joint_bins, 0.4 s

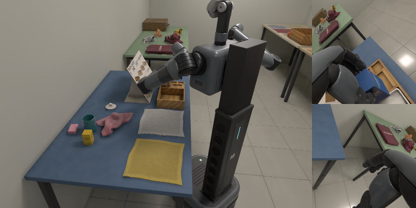R joints -36 58 53 136 76 -81 11, 372 -479 265, 0 0 -100, 100 0 0, 96, tips 17 -13 122, 29 106 123, 6 107 125, -18 107 121. L joints 45 30 -56 130 37 -85 39, 426 -86 189, 0 0 -100, -66 75 0, 38, tips 17 -18 123, 26 -72 125, 6 -72 124, -13 -42 57. Torso joints 659. Base. Camera -620 956 789, 67 -52 -52, -62 -79 -1

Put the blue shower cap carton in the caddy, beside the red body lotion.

128 128 128 128 128 128 128 255 128 128 128 128 128 128 128 128 128 128 128 128 143 112 128 90 131 139 122 61 128 128 128 128 128 128 128 128 128 128 128 128 128 128 128 128
